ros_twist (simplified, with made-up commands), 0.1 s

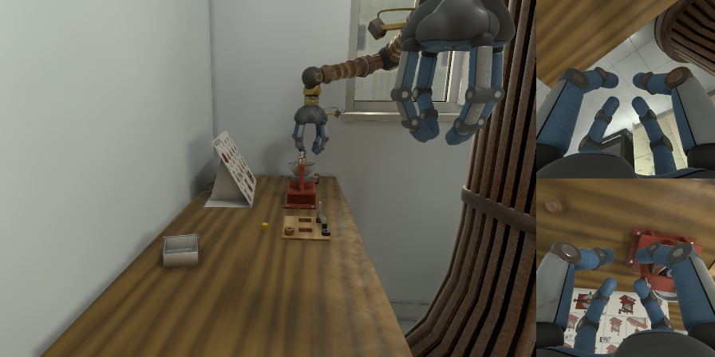R 408 -511 188, 1 0 -100, 70 72 0, 50, tips 0 -35 179, 34 0 179, -5 35 179, -35 0 179. L 413 416 368, 0 0 -100, 0 -100 0, 36, tips 0 28 179, 27 0 179, 0 -27 179, -27 0 179. Base. Camera 703 892 420, -9 -97 -24, -100 9 0

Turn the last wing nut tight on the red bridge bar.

right_twist: {linear: {x: 0.030, y: 0.074, z: 0.049}, angular: {x: 0.00, y: 0.00, z: 0.00}}
right_gripper: {position: 0.047}
right_thumb: {thumb_x: 0.000, thumb_y: 0.000, thumb_z: 0.000}
right_index: {index_x: 0.000, index_y: 0.000, index_z: 0.000}
right_middle: {middle_x: 0.006, middle_y: -0.012, middle_z: -0.002}
right_ring: {ring_x: 0.000, ring_y: 0.000, ring_z: 0.000}
left_twist: {linear: {x: 0.000, y: 0.000, z: 0.000}, angular: {x: 0.00, y: 0.00, z: 0.00}}
left_gripper: {position: 0.035}
left_thumb: {thumb_x: 0.000, thumb_y: 0.000, thumb_z: 0.000}
left_index: {index_x: 0.000, index_y: 0.000, index_z: 0.000}
left_middle: {middle_x: 0.000, middle_y: 0.000, middle_z: 0.000}
left_ring: {ring_x: 0.000, ring_y: 0.000, ring_z: 0.000}
cmd_vel: {linear: {x: 0.000, y: 0.000}, angular: {z: 0.00}}
